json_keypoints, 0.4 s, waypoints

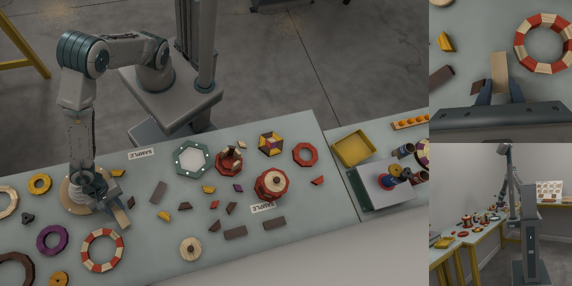R 482 351 41, 3 47 -88, 100 -8 -1, 31. Base. Camera 363 646 1097, -28 -24 -93, -77 63 6
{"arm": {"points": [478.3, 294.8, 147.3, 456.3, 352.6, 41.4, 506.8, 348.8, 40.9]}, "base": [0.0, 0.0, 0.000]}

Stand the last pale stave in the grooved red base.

{"arm": {"points": [415.5, 330.3, 202.6, 379.7, 372.1, 94.3, 413.8, 359.4, 84.7]}}
